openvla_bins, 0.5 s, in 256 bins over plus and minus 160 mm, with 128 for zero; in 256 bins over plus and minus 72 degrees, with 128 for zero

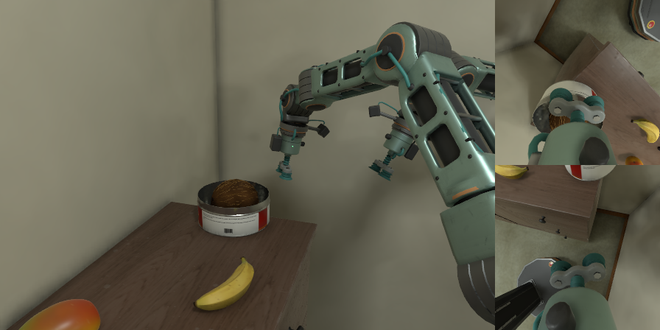R 308 20 935, -45 86 22, -16 -32 93, 40. L 92 24 1011, -17 94 31, 11 33 -94, 40. Camera 1270, 0 -95 -33

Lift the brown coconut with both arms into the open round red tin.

128 128 129 128 128 128 255 126 144 132 128 128 128 255
